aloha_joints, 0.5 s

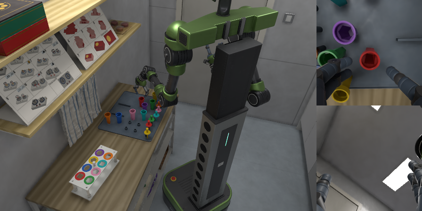R joints 0 -44 132 2 40 -2, 305 -222 1351, 20 -1 98, -98 1 20, 126, tips 0 -75 146, 12 74 147, -12 74 147. L joints -8 9 88 -28 -68 -133, 573 198 904, -1 0 -100, 82 57 0, 58, tips 0 38 146, 12 -37 147, -12 -37 147. Torso joints 747. Base. Camera -906 925 2122, 67 -40 -63, -51 -86 1
[-0.145, 0.154, 1.539, -0.494, -1.194, -2.326, 0.46, 0.000, 0.038, 0.146, 0.012, -0.037, 0.147, -0.012, -0.037, 0.147, -0.009, -0.761, 2.311, 0.027, 0.698, -0.027, 1.00, 0.000, -0.075, 0.146, 0.012, 0.074, 0.147, -0.012, 0.074, 0.147, 0.747, 0.000, 0.000, 0.000]

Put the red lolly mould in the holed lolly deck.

[-0.147, 0.151, 1.545, -0.491, -1.187, -2.330, 0.46, 0.000, 0.038, 0.146, 0.012, -0.037, 0.147, -0.012, -0.037, 0.147, -0.009, -0.761, 2.311, 0.026, 0.699, -0.027, 1.00, 0.000, -0.075, 0.146, 0.012, 0.074, 0.147, -0.012, 0.074, 0.147, 0.747, 0.000, 0.000, 0.000]
